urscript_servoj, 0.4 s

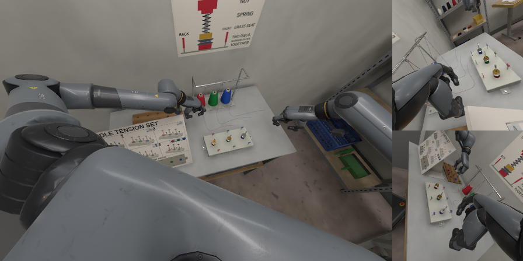R joints 35 68 -41 104 102 -62 -52, 531 -229 222, -1 0 -100, 15 99 -1, 19, tips 17 22 107, 26 71 109, 6 44 75, -13 40 66. L joints 31 75 -64 121 58 -31 19, 477 177 156, -10 -9 -99, -74 67 1, 15, tips 17 -25 108, 26 -68 109, 6 -44 75, -13 -40 66. Torso joints 856. Base. Head 22 62. Camera 110 24 741, 44 17 -88, 37 -93 0
servoj([0.6054, 1.1950, -0.7234, 1.8092, 1.7819, -1.0846, -0.9135]) # right
rq_move(204) # right
set_thumb([0.017, 0.022, 0.107]) # right
set_index([0.026, 0.071, 0.109]) # right
set_middle([0.006, 0.044, 0.075]) # right
set_ring([-0.013, 0.040, 0.066]) # right
servoj([0.5408, 1.3174, -1.1100, 2.1148, 1.0122, -0.5471, 0.3291]) # left
rq_move(216) # left
set_thumb([0.017, -0.025, 0.108]) # left
set_index([0.026, -0.068, 0.109]) # left
set_middle([0.006, -0.044, 0.075]) # left
set_ring([-0.013, -0.040, 0.066]) # left
set_torso([0.856])
set_base([0.000, 0.000, 0.0000])
set_head([0.3795, 1.0827])

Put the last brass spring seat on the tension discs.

servoj([0.6062, 1.1948, -0.7240, 1.8103, 1.7806, -1.0847, -0.9116]) # right
set_thumb([0.017, 0.021, 0.107]) # right
set_middle([0.006, 0.044, 0.074]) # right
servoj([0.5829, 1.4561, -1.1674, 1.9937, 1.5139, -0.4811, -0.3457]) # left
rq_move(215) # left
set_middle([0.006, -0.043, 0.074]) # left
set_base([0.000, 0.000, -0.0004])
